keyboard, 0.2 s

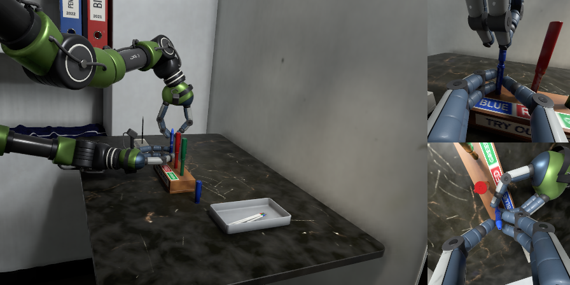R -97 277 986, -7 100 -2, -99 -7 -11, 10, tips 0 -14 146, 12 14 146, -12 12 146. L -104 343 977, 84 0 55, 55 0 -84, 7, tips 0 13 146, 12 -11 147, -12 -11 147. Base. Camera 1161, 3 29 96, 100 -9 0

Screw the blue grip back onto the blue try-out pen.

R> middle 0 1 1 L> f7 x7
